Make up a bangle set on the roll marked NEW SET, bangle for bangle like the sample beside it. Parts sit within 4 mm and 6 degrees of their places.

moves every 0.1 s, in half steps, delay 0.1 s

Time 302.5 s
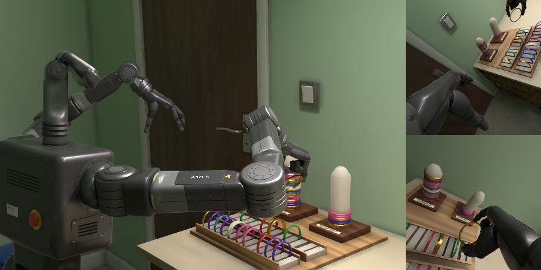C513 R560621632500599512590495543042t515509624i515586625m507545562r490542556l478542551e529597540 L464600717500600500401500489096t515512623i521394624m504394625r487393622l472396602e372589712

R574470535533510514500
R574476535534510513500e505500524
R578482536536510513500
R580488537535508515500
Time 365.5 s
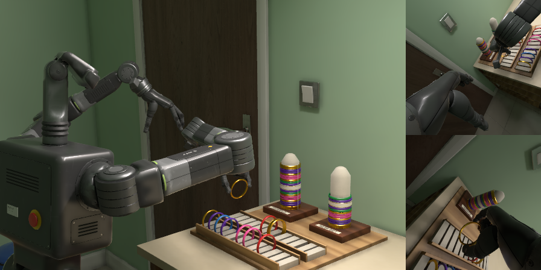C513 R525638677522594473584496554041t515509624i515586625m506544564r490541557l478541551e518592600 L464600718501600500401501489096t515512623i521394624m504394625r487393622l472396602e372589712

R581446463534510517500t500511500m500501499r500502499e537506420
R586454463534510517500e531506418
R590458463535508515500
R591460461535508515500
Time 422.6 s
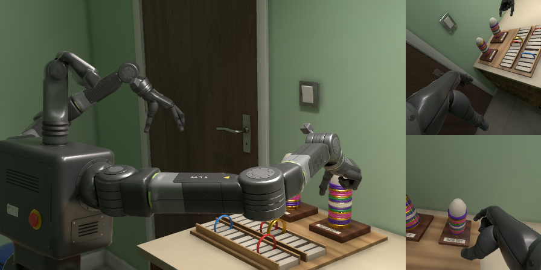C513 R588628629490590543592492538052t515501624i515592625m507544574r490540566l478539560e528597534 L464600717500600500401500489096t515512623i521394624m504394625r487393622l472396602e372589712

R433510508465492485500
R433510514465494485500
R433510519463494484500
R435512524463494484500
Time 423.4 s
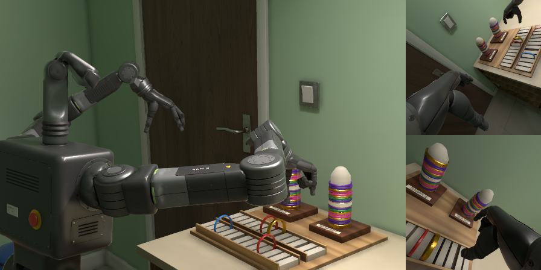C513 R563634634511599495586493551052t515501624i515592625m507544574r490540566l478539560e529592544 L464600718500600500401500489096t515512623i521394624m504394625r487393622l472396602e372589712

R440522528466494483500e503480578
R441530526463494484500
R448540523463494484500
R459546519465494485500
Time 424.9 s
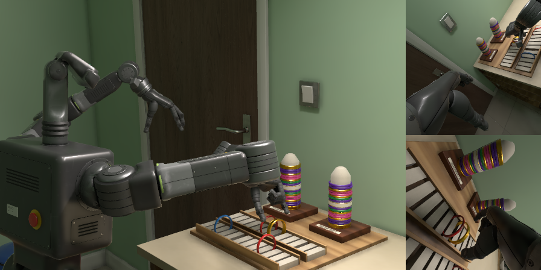C513 R547650641532584456581500559052t515501624i515592625m507544574r490540566l478539560e529591572 L464600718500600500401500489096t515512623i521394624m504394625r487393622l472396602e372589712

hold
hold
R498520499
R498542499t500502500i500498500
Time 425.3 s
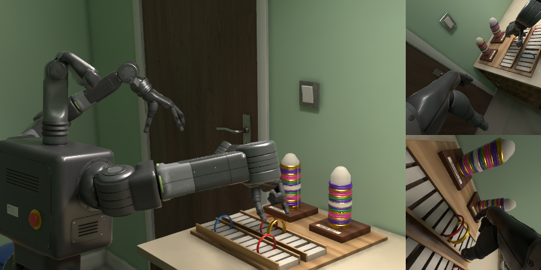C513 R548650641532584456581500559052t515501624i515592625m507544574r490540566l478539560e529591572 L464600718500600500401500489096t515512623i521394624m504394625r487393622l472396602e372589712

R499550497t500508500i500492500
R498540499t500512500i500488500
R498524499t500501500i500499500
R498512499t501504500i501497500m500500499r500500499l501500499
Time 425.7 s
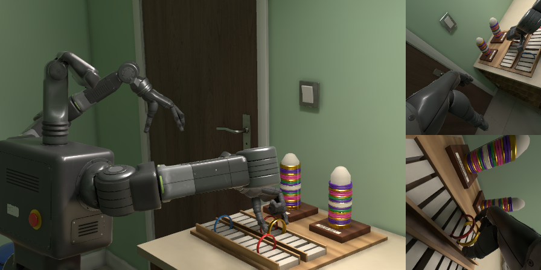C513 R548659641532584456581500559042t515508624i515585625m507544574r490540566l478539560e529595573 L464600718500600500401500489096t515512623i521394624m504394625r487393622l472396602e372589712

Rt502509500i501491500m500500497r500500497l501500497
Rt501512500i501488500
Rm500500497r500500497l501500497
R499498497t501513499i501488499m500500497r500500497l501500497
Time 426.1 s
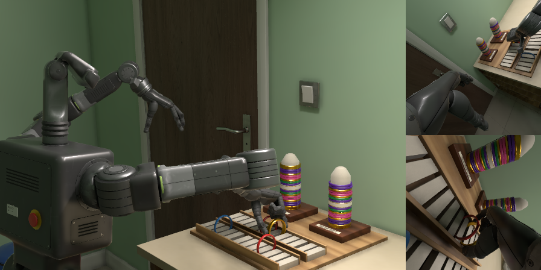C513 R548660641532584456581500559042t515507624i515585625m507544571r490540564l479539557e529596574 L464600718500600500401500489096t515512623i521394624m504394625r487393622l472396602e372589712

Rm500500497
R499488497m500500497r500500497l500500498
R499468497
R501442498506502502500t501512500m500500497r500501497l500501498
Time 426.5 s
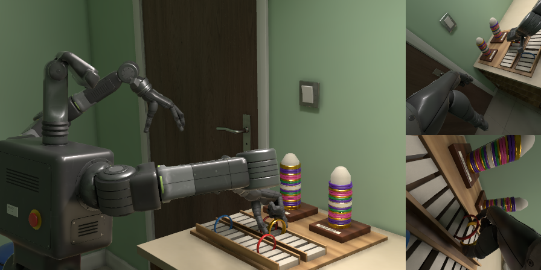C513 R548660641532584456581500559042t515508624i515585625m507544568r490540561l479539554e529596573 L464600718500600500401500489096t515512623i521394624m504394625r487393622l472396602e372589712

R502424496518504508500
R504418495528506512500m500500497r500501498l500501498
R511418494533508514500
R521420496536510518500
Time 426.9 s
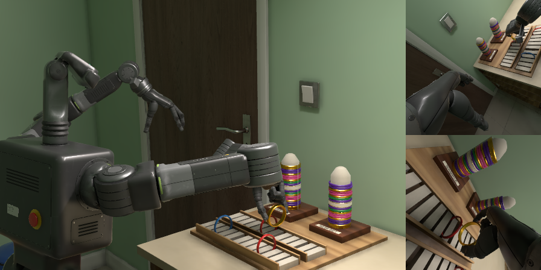C513 R548647641527590464582498557042t515508624i515585625m507544565r490541558l479540552e530591567 L464600718500600500401500489096t515512623i521394624m504394625r487393622l472396602e372589712

R530424500536510518500m500501499r500501499l500501499
R540428502536510518500
R546432505537508516500
R553436503537508516500r499501499
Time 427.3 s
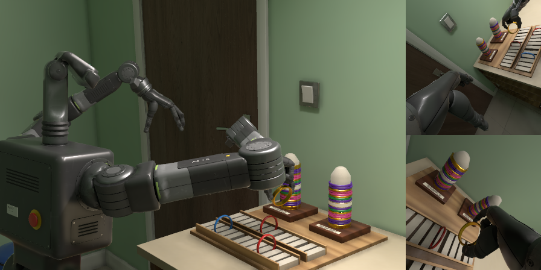C513 R554632642513598486586495550042t515508625i515585625m507545563r490542557l478541551e530588556 L464600718500600500401500489096t515512623i521394624m504394625r487393622l472396602e372589712

R557444505537508516500
R560448507537510516500
R562454507537510516500
R566458509537510516500
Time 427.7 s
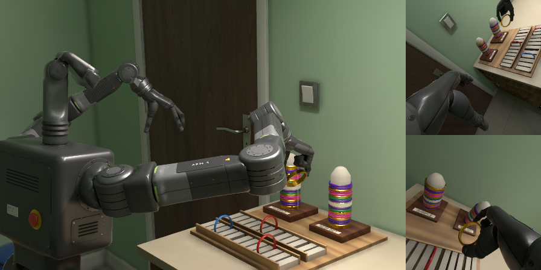C513 R565621644501599512590494543042t515508625i515585625m507545563r490543556l478541551e530589550 L464600717500600500401500489096t515512623i521394624m504394625r487393622l472396602e372589712

R569464508537510516500
R570472511535508515500
R571478511537508516500
R573488512537510516500
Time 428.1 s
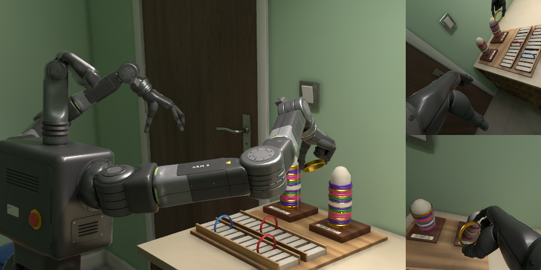C513 R579614647490593536593496536042t515508625i515585625m507545563r490543556l478541551e530591550 L464600717500600500401500489096t515512623i521394624m504394625r487393622l472396602e372589712

R571496511535510515500
R565502511531508514500
R553506508526506511500
R533504505518506508500
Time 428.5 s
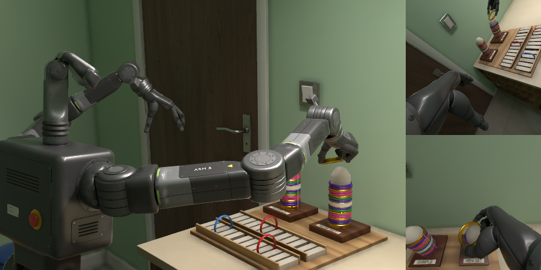C513 R594612651483580558596499530042t515508625i515585625m507545563r490543556l478541551e531594555 L464600717500600500401500489096t515512623i521394624m504394625r487393622l472396602e372589712

R512500503
hold
hold
R498498499501500498500
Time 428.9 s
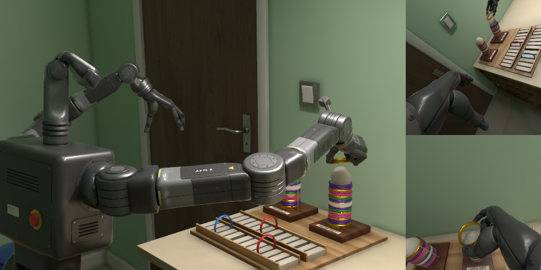C513 R598613652481574564596501527042t515508625i515585625m507545563r490543556l478541551e531596558 L464600717500600500401500489096t515512623i521394624m504394625r487393622l472396602e372589712

R498498499
hold
R496498500
R496512500
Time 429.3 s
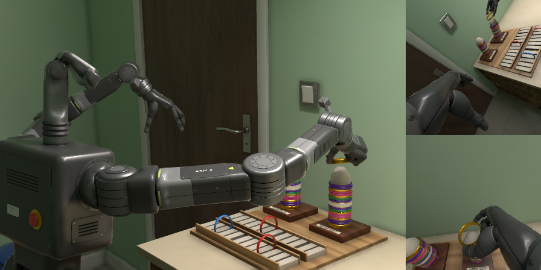C513 R598613652482574565596500527042t515508625i515585625m507545563r490543556l478541551e531597557 L464600717500600500401500489096t515512623i521394624m504394625r487393622l472396602e372589712

R496526500503500499500
R496536498504500500500
R499534497508500501500
R499526493515498505500
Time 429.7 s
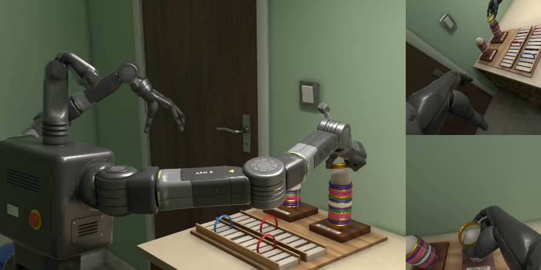C513 R598618652482573566596499527042t515508625i515585625m507545563r490543556l478541551e531599556 L464600718500600500401500489096t515512623i521394624m504394625r487393622l472396602e372589712

R500520491525498507500
R500520489531500509500
R500522491531502509500
R497520497522500505500
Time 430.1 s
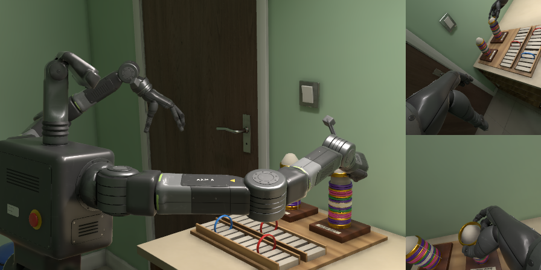C513 R598623651478561576596500528042t515508625i515585625m507545563r490543556l478541551e531605551 L464600717500600500401500489096t515512623i521394624m504394625r487393622l472396602e372589712

R496518498t500509500i500491500
R497510501t500503500i500497500
R496508500t500499500i500501500
Rt500499500i500501500
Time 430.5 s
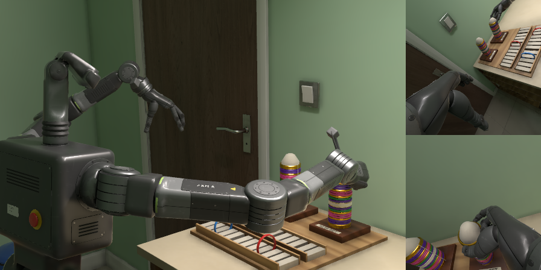C513 R598627651477553581596499528043t515507625i515585625m507545563r490543556l478541551e530610550 L464600717500600500401500489096t515512623i521394624m504394625r487393622l472396602e372589712

R496498498t500498500i500502500
Rt500498500i500502500
Rt500495500i500506500m500500502r500499501l500499501
Rt500496500i500505500m500499506r500497503l501497503
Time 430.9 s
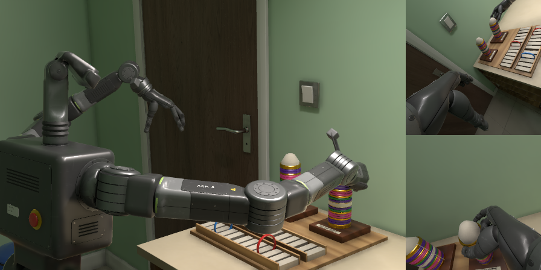C513 R598628651477553581596499528046t515505625i515588625m507545563r490543556l478541551e530610549 L464600717500600500401500489096t515512623i521394624m504394625r487393622l472396602e372589712

Rm500498507r500498506l501498505
Rm500499507
R495496502m500500505
Rm500501504r500500502l500501503e502492501
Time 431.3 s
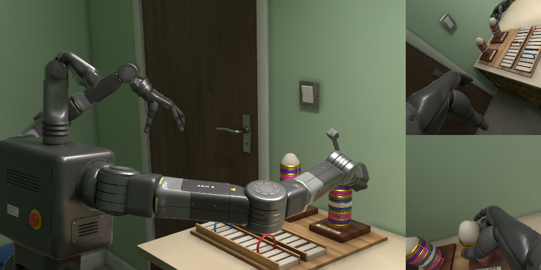C513 R598628651477553581596499528051t515501625i515593625m507543570r490540561l479539555e530610549 L464600717500600500401500489096t515512623i521394624m504394625r487393622l472396602e372589712

Rr500500502
Rr500500502l500500503
Rr500500502
Rr500500502
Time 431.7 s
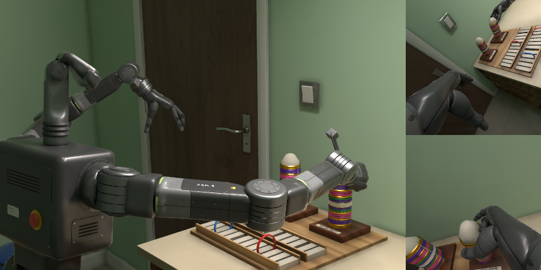C513 R598628651477553581596499528052t515501625i515593625m507544574r490540564l478539559e530609549 L464600717500600500401500489096t515512623i521394624m504394625r487393622l472396602e372589712

hold
R500492489
R505486469
R509476445
R507468424
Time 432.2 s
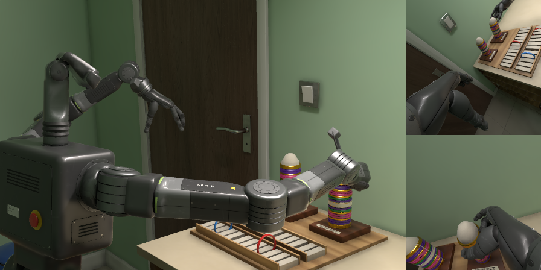C513 R599626648477553581596499528052t515501625i515593625m507544574r490540566l478539559e530609548 L464600718500600500401500489096t515512623i521394624m504394625r487393622l472396602e372589712

R494462413
R473460407
R454460406
R440460408
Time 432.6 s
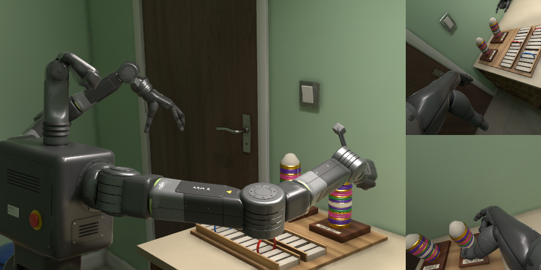C513 R597619630477553582596499527052t515501625i515593625m507544574r490540566l478539559e528607534 L464600717500600500401500489096t515512623i521394624m504394625r487393622l472396602e372589712

R438464421
R445466430
R458474447
R467480460
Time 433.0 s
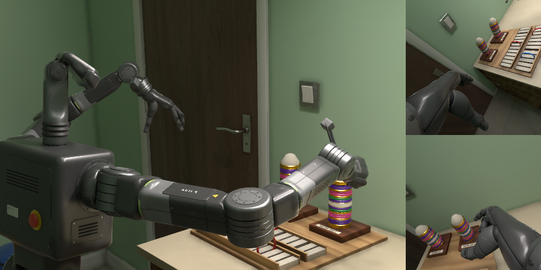C513 R586613614478553582596499527052t515501625i515593625m507544574r490540566l478539559e519603515 L464600717500600500401500489096t515512623i521394624m504394625r487393622l472396602e372589712

R477488477
hold
R494496498
hold
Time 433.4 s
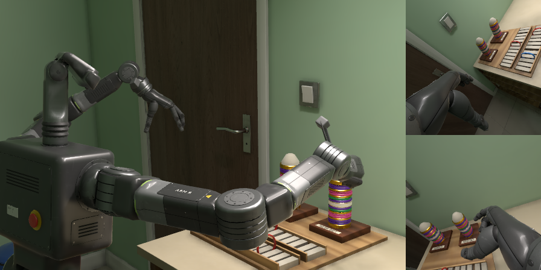C513 R583611609477553581596499528052t515501625i515593625m507544574r490540566l478539559e515601509 L464600717500600500401500489096t515512623i521394624m504394625r487393622l472396602e372589712

R498496499
hold
hold
hold
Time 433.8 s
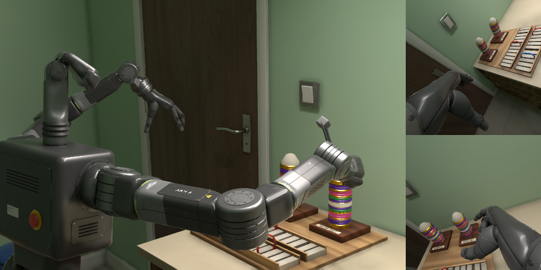C513 R583611609477553581596499528052t515501625i515593625m507544574r490540566l478539559e515601509 L464600717500600500401500489096t515512623i521394624m504394625r487393622l472396602e372589712

hold
hold
hold
hold
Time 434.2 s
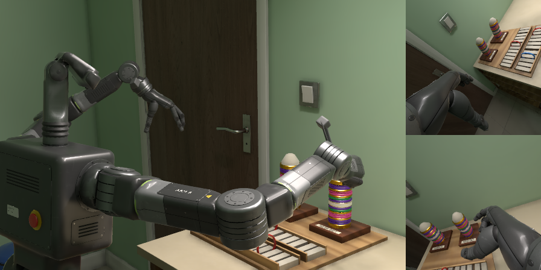C513 R583611609477553581596499528052t515501625i515593625m507544574r490540566l478539559e515601509 L464600717500600500401500489096t515512623i521394624m504394625r487393622l472396602e372589712

done
